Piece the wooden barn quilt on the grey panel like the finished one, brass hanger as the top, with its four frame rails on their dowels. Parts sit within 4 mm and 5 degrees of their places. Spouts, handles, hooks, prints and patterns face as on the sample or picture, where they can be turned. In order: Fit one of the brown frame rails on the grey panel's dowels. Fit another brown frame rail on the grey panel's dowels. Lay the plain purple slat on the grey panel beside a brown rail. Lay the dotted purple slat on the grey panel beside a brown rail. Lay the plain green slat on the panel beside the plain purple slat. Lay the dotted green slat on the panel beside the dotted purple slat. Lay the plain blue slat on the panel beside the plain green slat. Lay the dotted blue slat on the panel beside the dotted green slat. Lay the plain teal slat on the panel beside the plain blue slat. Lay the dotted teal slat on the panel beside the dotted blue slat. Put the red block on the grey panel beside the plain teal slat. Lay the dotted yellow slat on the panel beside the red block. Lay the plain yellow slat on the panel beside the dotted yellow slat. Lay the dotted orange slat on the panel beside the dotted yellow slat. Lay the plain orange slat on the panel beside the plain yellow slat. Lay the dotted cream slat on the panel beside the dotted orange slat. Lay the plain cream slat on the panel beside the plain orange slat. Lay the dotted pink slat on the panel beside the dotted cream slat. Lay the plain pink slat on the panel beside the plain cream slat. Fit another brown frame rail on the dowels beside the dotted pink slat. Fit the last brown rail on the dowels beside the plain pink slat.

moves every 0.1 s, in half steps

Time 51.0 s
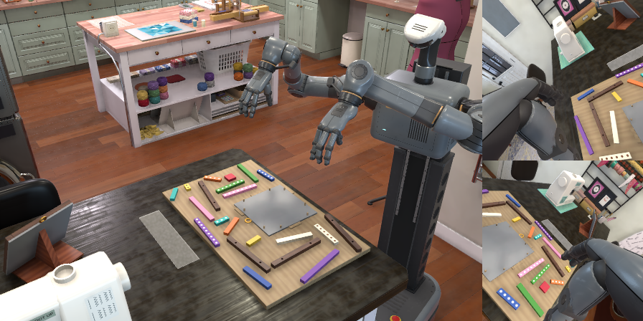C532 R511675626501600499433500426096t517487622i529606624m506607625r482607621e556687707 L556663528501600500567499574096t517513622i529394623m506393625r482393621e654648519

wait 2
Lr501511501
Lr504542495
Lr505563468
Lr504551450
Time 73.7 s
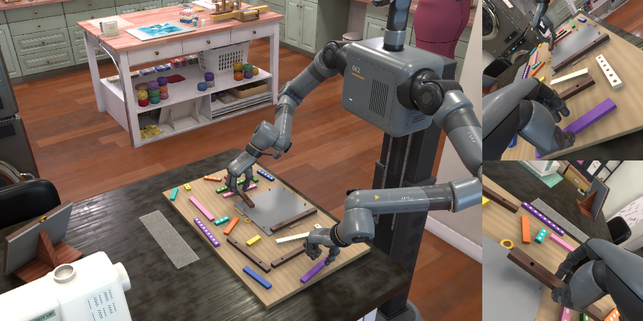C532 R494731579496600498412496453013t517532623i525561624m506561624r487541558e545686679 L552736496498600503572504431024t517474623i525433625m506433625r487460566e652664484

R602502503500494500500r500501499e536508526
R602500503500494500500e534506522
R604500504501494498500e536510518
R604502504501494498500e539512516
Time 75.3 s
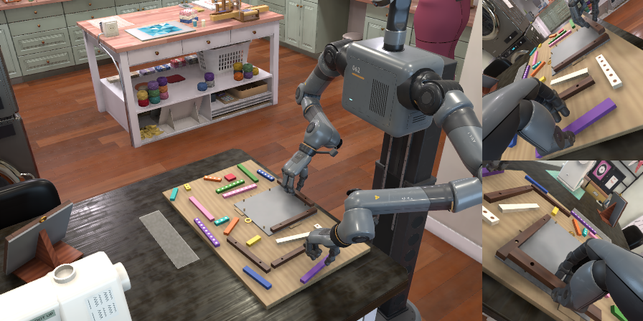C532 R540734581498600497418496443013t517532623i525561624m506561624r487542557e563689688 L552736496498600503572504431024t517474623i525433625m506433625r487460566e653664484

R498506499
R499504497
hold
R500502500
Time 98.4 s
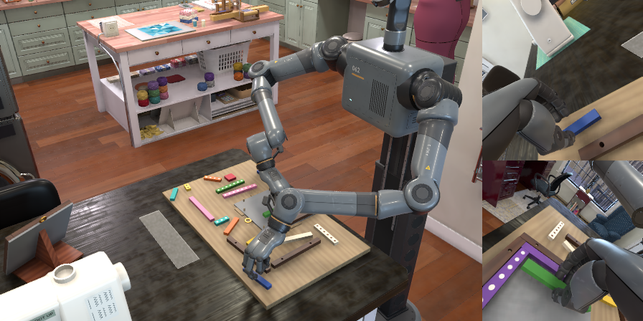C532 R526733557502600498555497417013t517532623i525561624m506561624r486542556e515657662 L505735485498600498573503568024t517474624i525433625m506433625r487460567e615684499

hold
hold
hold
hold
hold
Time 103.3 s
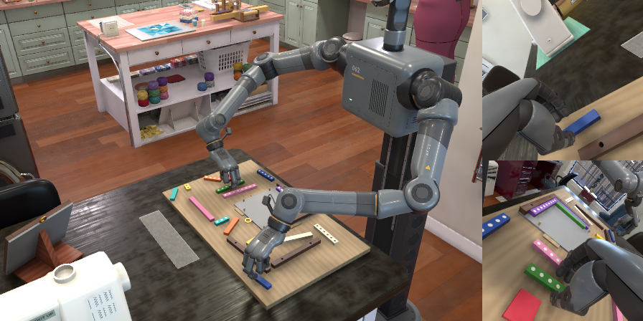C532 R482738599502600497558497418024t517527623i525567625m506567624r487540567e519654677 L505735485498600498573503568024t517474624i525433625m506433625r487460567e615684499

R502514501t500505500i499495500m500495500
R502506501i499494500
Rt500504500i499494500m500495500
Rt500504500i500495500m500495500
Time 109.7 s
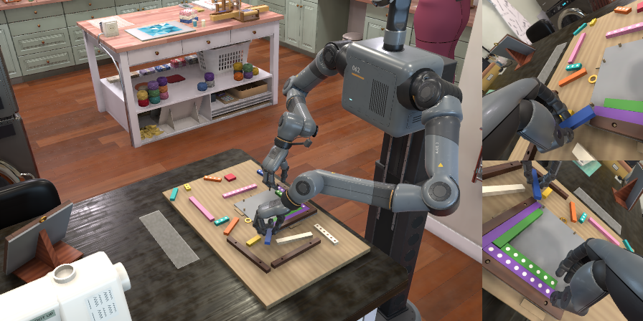C532 R525731591516598510421518442024t517527623i525567625m506567625r487540566e550683688 L515733527497600501598503481013t517469623i525440625m506439624r487458556e625679492

R465500606486494518500e544404615 L516500560502538501500
R465506603486494518500e547392601 L515502557503538499500
R467510598488496519500e553396581 L515500557501536498500
R476514577489496517500e549426553 L515498557500536500500
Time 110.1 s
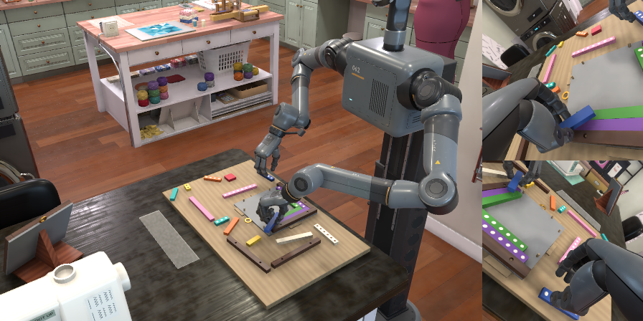C532 R517732612502600500421502438024t517527623i525567625m506567625r487540566e561661710 L519734540498600502589503455013t517469623i525440625m506439624r487458556e622676490

R483518554491496513500e543460531 L516500560500536500500
R492512529495498506500e527484514 L514500559500536500500
L513500558501536498500
L514502557501536498500
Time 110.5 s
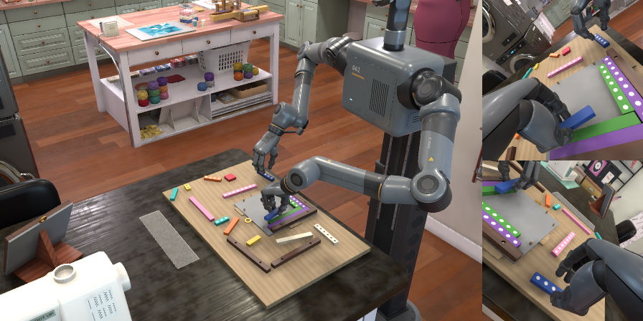C532 R516734617498600497422496437024t517527623i525567625m506567625r487540566e566655714 L522733553498600502574503432013t517469623i525440625m506439624r487458556e617673489

L514504557500536500500
L512506547502532501500
L509506531503526499500
R500500500 L505504516501516498500
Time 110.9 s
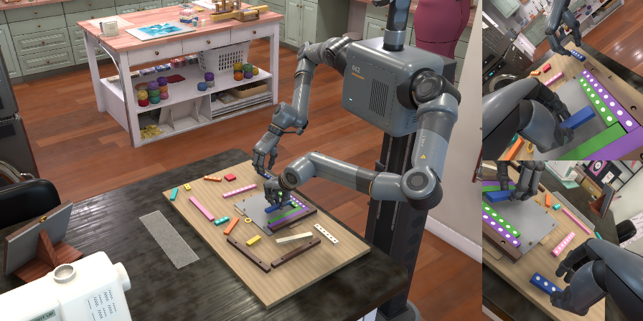C532 R516734617498600497422496437024t517527623i525567625m506567625r487540566e566656714 L525735562499600503557504418012t517469623i525440625m506439624r487458556e611672490

hold
hold
hold
hold
L500508500503496499500
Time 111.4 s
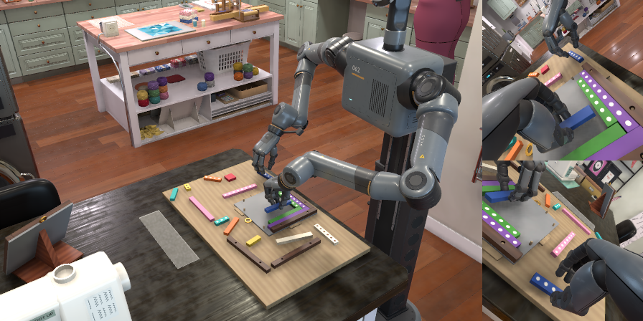C532 R515734617498600497422496437024t517527623i525567625m506567625r487540566e566656713 L525735562499600503556503417012t517469623i525440625m506439624r487458556e610671491

L498516499505494498500t501492498i500505498m500502499r500499500
L500518500504496497500t500497500i500502500m500501500r500499500
L500516500t500501500i500499500m500499500r500501500
L502510501t500501500i500499500m500499500r500501500
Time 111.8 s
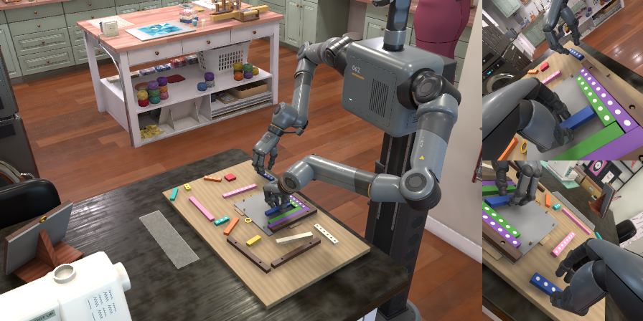C532 R515734617498600497422496437024t517527623i525567625m506567625r487540566e566656713 L525738562500600506558504419014t516470624i525440625m506439624r486457556e610673492

L502506501t500502500i500498500m500498500
L502502501t500502500i500498500m500497500
R500502500 L502500501498500499500t500504500i500496500m500496500
R500510500 L501498503488502492500t500502500i501494500r500501504
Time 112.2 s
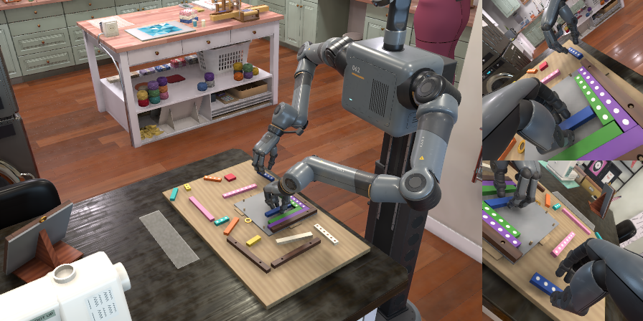C532 R515734617498600497422496437024t517527623i525567625m506567625r487540566e566656713 L525739562501600505558504419020t516473624i525437625m506435624r487458556e610673492

R500520500499498502500 L498496504478502486500i500496500r500501505
R500524500 L495494504471502483500m500499500r500500507
R502522501500500500500t500502500i500496500m500497500 L496494507471502483500r500501506
R500514500t500505500i499494500m500495500 L499494506471502483500r500501505
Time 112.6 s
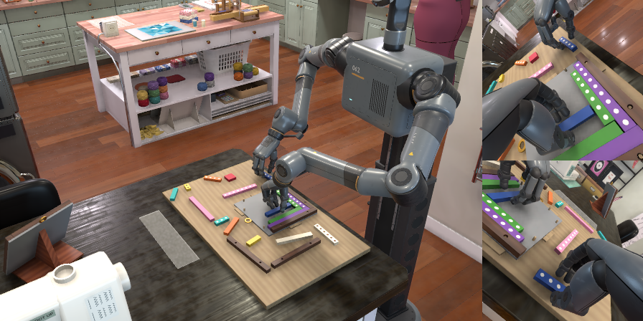C532 R515739617497600497423496437023t517527623i525566625m506566625r487540566e568659713 L525738563512598486556482419024t516474624i525433625m506433624r487459564e601671495

R500508500i499494500m500495500 L499494502472502484500
Rt500504500i499494500m500494500 L505496494483502489500
Rt500499500i500498500m500497500 L513498484
Rt500504499i500497499m500499499 L517500480
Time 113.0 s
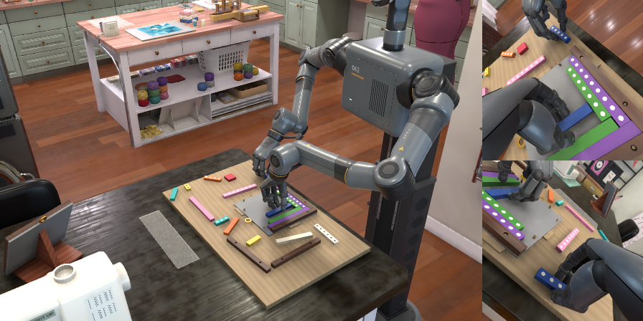C532 R515739617497600497423496437015t517530624i525561625m506561625r487540566e568660712 L526737561520594473553467422024t516474624i525433625m506433624r487460566e595669497

R502498501t501509498i500496498m500498498r500500497 L515500479e514490482
R502484501t501512497i500495498m500497498 L512500486
R501472498t501510497r500500497 L505498494
R502470483500502500500t501510497i499494498m500495498r500500497 L496484507
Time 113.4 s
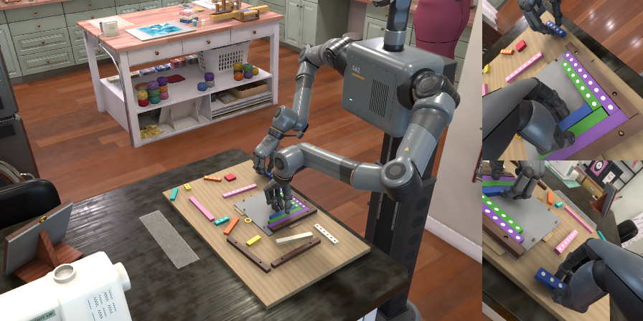C532 R516736617497600497423496437013t517532623i525561625m506561624r487540563e568658713 L529737558519594473553467422024t516474624i525433625m506433624r487460566e598667494

R507472465r500500497 L489472512
R512480441500504500500r500500497 L488472494506500505500
R515490420500504500500 L489480465512498511500
R518494408500504500500r500501497 L485490429519498515500
